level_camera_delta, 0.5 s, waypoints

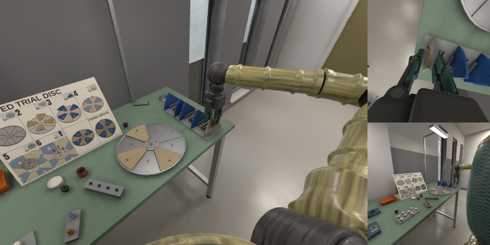R 133 514 615, 0 100 0, -69 0 72, 30. Base. Head -31 41. Camera 612, 0 65 76, 100 0 0

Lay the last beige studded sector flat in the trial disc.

R499505500500500500470 B500500500
